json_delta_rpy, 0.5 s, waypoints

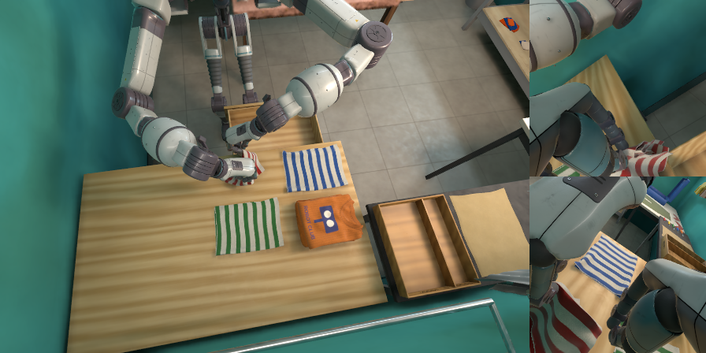R 793 -12 942, -1 -1 -100, 0 100 -1, 0, tips 20 49 152, 30 63 154, 6 63 154. L 664 -7 941, 0 0 -100, 0 100 0, 0, tips 21 -46 154, 30 -64 154, 6 -61 155. Base. Camera 1107 -4 1814, -32 8 -94, 16 99 3

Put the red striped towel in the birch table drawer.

{"right": {"position": {"x": -0.5, "y": 6.7, "z": -3.8}, "rotation": {"roll": -0.4, "pitch": 10.4, "yaw": 1.6}, "grip": 0.38, "thumb": {"thumb_x": 1.1, "thumb_y": -26.6, "thumb_z": 1.1}, "index": {"index_x": -0.4, "index_y": 27.4, "index_z": 1.2}, "middle": {"middle_x": 0.0, "middle_y": 24.2, "middle_z": 0.4}}, "left": {"position": {"x": 0.0, "y": 0.0, "z": 0.1}, "thumb": {"thumb_x": 1.6, "thumb_y": -16.9, "thumb_z": -5.6}, "index": {"index_x": -1.1, "index_y": 8.5, "index_z": -3.5}, "middle": {"middle_x": 0.5, "middle_y": 5.1, "middle_z": -2.6}}, "base": {"forward": 0.1, "left": -0.1, "turn_left": 0.0}}
